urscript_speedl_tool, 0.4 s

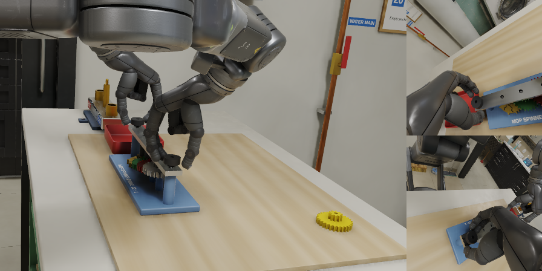R -21 254 748, 0 100 -1, -86 1 51, 36, tips 15 21 125, 24 73 125, 7 72 126, -10 40 62, -22 40 57. L -103 253 957, -1 100 0, -81 0 -58, 35, tips 15 -22 124, 23 -72 126, 6 -72 126, -10 -40 62, -22 -40 57. Base. Camera 355, 3 28 96, 99 -10 0

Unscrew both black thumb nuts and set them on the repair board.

speedl(in_tool([0.001, 0.002, -0.001, -0.02, 0.00, 1.79]), a=5) # right
rq_move(160) # right
set_thumb([0.000, 0.000, 0.000]) # right
set_index([0.000, 0.000, 0.000]) # right
set_middle([0.000, 0.000, 0.000]) # right
set_ring([0.000, -0.001, 0.006]) # right
set_little([0.000, -0.001, 0.003]) # right
speedl(in_tool([-0.002, 0.003, 0.002, 0.00, 0.00, 1.82]), a=5) # left
rq_move(161) # left
set_thumb([0.000, 0.000, 0.000]) # left
set_index([0.000, 0.000, 0.000]) # left
set_middle([0.000, 0.000, 0.000]) # left
set_ring([0.000, 0.000, 0.003]) # left
set_little([-0.001, -0.001, 0.003]) # left
set_base([0.000, 0.000, 0.000])
